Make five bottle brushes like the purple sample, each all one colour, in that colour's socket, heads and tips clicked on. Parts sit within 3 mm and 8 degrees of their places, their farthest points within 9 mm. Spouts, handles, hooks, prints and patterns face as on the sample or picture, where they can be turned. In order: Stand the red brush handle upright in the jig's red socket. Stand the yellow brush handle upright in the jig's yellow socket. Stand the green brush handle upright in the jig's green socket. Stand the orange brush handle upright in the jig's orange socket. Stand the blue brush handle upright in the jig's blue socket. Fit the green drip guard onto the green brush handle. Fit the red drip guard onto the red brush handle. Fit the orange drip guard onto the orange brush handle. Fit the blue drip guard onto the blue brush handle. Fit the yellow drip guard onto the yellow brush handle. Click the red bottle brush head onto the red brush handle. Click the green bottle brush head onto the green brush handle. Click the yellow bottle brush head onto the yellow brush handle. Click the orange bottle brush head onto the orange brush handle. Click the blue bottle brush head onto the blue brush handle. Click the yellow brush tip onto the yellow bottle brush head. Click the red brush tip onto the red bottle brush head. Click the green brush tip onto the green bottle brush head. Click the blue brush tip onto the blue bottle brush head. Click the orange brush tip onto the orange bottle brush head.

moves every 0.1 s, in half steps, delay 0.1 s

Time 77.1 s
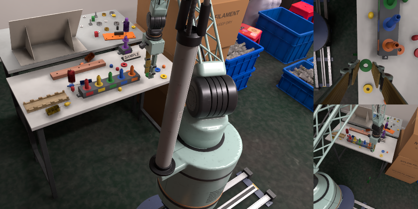C542 R515752602499600502457498590041e527558563

R416438469500520500500
R413444472499518503500
R408450474499518503500
R403460478497518503500
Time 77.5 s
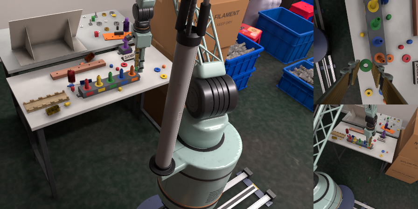C542 R497740596500600504470497595041e516548550

R398470482497518503500
R396484485496518501500
R396496483496518501500
R403510484497516503500
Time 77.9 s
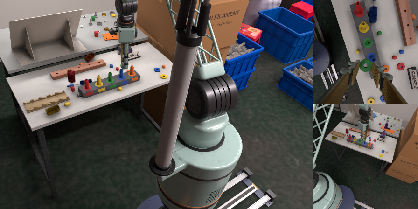C542 R476734592501600502483498599041e504545542

R417516488497512503500
R442524492497508503500
R464526494499506503500
R483524495
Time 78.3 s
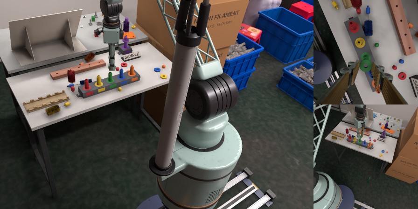C542 R461738589502600500491501600041e492550540

R493516498
hold
hold
hold
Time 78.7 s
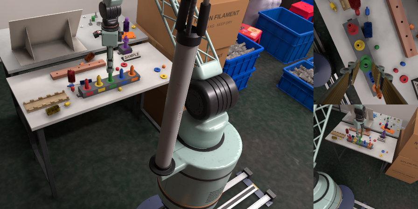C542 R459741589501600500492500600041e490552541

hold
hold
R501510502498500501500
R501522502
R500528500
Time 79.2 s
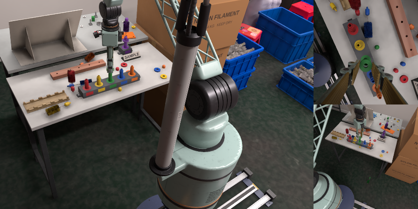C542 R460741589501600500492500600041e490553542

R499526498501500502500
R500518500
R500514500
R500508500
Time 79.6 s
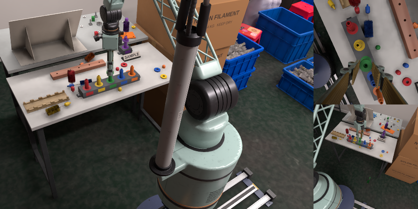C542 R460746589500600499492500600041e489556545

hold
hold
R500500500
hold
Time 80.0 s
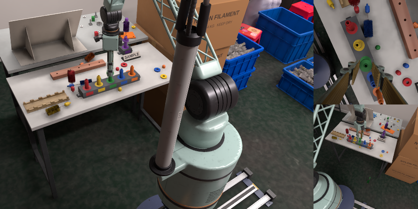C542 R460747589500600500492500600041e489557545

hold
hold
R500500500500500500514
hold
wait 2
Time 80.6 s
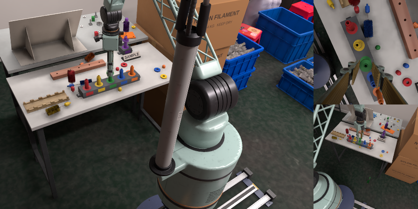C542 R460747589500600500492500600042e489557545

hold
hold
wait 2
R500484500
R502466506500502500500
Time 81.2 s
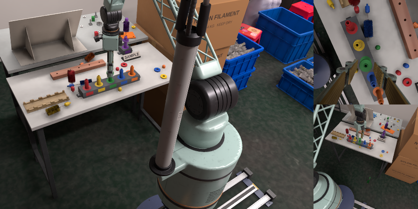C542 R460747589500600500492500600056e489557545

R507452525500512500500
R515452552500522500500
R522466579499530498500
R529482596499534498500
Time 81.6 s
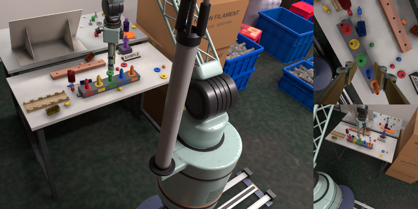C542 R461739594500600500500500600055e493552543

R530498604500538500500
R532508605500538500500
R531518604502538499500
R528532600504538499500
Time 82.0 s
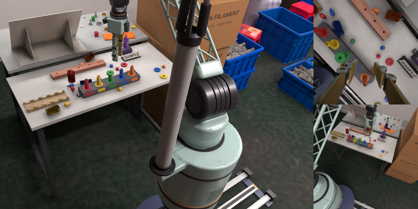C542 R468737617500600498528502596055e500558552

R527540597504538501500
R527544592504536501500
R524550583504534501500
R520550565504530499500
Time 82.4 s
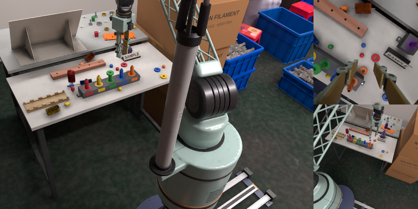C542 R473745636500600497552502585056e504571564

R512546545506522500500
R508540529506514500500
R502528512504508501500
R499518504
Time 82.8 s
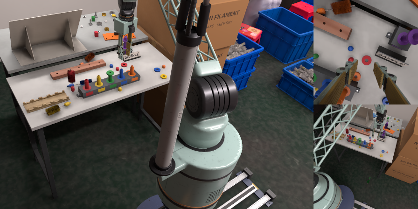C542 R476753645500600498564501577055e506582571

hold
hold
hold
R500500500
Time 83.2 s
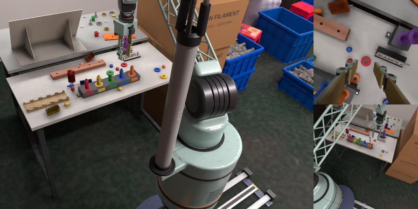C542 R476755645500600499565501576055e506583572

R500506500
R500526500
R500550500502500499500
R501564502
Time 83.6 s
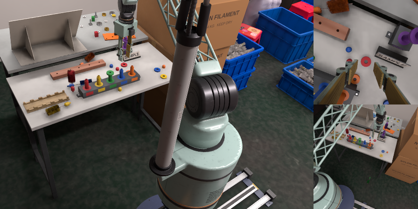C542 R476758645500600499565501576055e505585572

R501560502
R500542500
R498522501
R500506500
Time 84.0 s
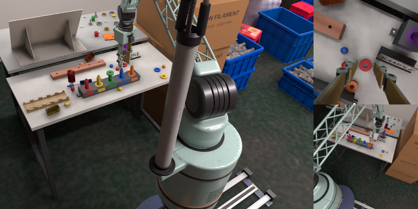C542 R476769645500600500565500576055e504593575

R500502500
hold
hold
R500500500500500500481
hold
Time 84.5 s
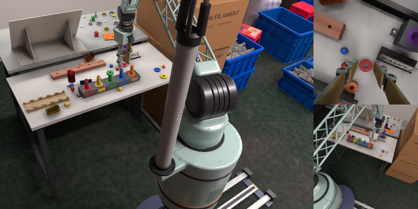C542 R476769645500600500565500576056e504594576

hold
hold
hold
hold
